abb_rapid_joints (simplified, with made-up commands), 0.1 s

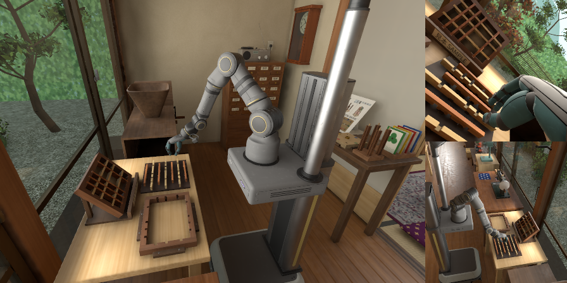R joints 56 37 8 121 -61 -28 22, 417 -254 115, 16 -4 -99, 98 -12 16, 14, tips 13 26 105, 18 53 106, 4 52 105. Torso joints 567. Base. Camera 424 675 649, -20 -87 -45, -98 21 2
MoveAbsJ [55.8,36.8,8.1,121.2,-61.1,-28.4,22.2], v10, fine, tool0;
g_MoveTo 14.3;
Set_thumb [12.9,25.7,104.6];
Set_index [17.7,53.0,105.7];
Set_middle [3.5,52.3,105.5];
Set_torso [567.3];
Set_base [0.0,0.0,0.0];

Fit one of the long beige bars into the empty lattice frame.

MoveAbsJ [55.9,37.1,8.0,121.5,-61.4,-28.8,21.8], v20, fine, tool0;
g_MoveTo 14.2;
Set_thumb [12.7,25.9,104.6];
Set_index [17.7,52.3,105.7];
